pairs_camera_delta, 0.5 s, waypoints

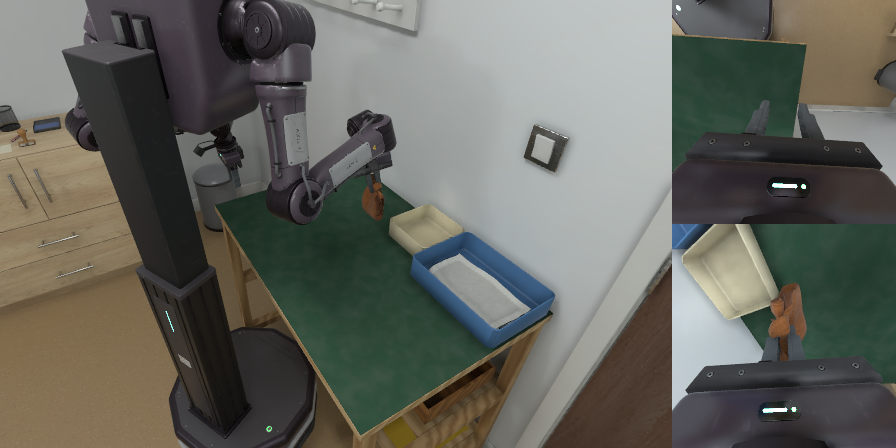R 112 -107 1158, 21 66 72, -95 31 -2, 10. L -341 -148 1352, 4 75 66, -49 -56 67, 41. Base. Camera 803, 1 -79 -61

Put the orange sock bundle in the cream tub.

R: position x=+129 y=+10 z=-29 rotation rx=-7.1 ry=-14.0 rz=-10.5 grip=-4 | L: position x=+0 y=+0 z=+1 | base forward=+0 left=+0 turn_left=+0.0
